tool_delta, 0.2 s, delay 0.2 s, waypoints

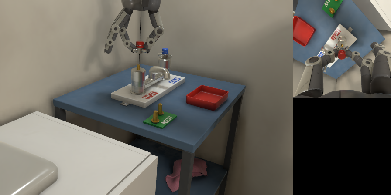R -14 194 886, 0 100 0, -100 0 -9, 18, tips 0 -23 176, 30 94 177, 0 19 178, -30 94 177. Base. Camera 369, 2 38 92, 100 -4 0

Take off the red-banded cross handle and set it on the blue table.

R504496472500500519484t500510497i500500500m500486495r500500500 B500500500
